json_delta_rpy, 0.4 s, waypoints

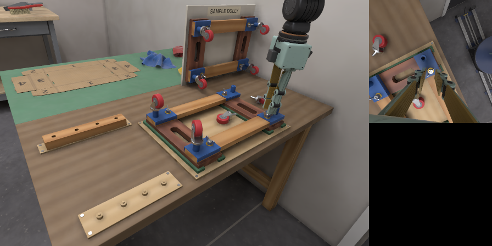R 740 -333 906, 1 0 -100, -83 56 0, 30. Base. Camera 357 417 1297, 64 -55 -54, -62 -78 7

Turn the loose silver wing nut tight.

{"arm": {"position": {"x": -0.4, "y": -0.2, "z": -4.6}, "rotation": {"roll": 0.2, "pitch": 0.3, "yaw": -27.6}}, "base": {"forward": -0.1, "left": 0.0, "turn_left": 0.0}}
